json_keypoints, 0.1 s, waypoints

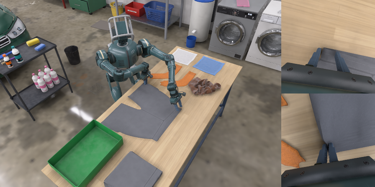R 259 116 14, 1 0 -100, 49 -87 0, 8. L 690 228 29, 37 20 -91, 49 -87 1, 44. Base. Camera 1655 -502 1350, -67 27 -69, 41 91 -4
{"right": {"points": [258.3, 116.1, 134.3, 252.6, 128.3, 14.3, 266.0, 104.3, 14.3]}, "left": {"points": [645.5, 204.3, 137.9, 705.3, 200.2, 29.2, 674.4, 255.7, 28.6]}, "base": [0.0, 0.0, 0.000]}

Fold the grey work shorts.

{"right": {"points": [257.7, 116.4, 132.1, 252.1, 129.0, 12.0, 265.4, 104.7, 12.1]}, "left": {"points": [645.6, 204.4, 132.2, 705.4, 200.2, 23.4, 674.4, 255.7, 22.9]}, "base": [0.3, 0.0, 0.000]}
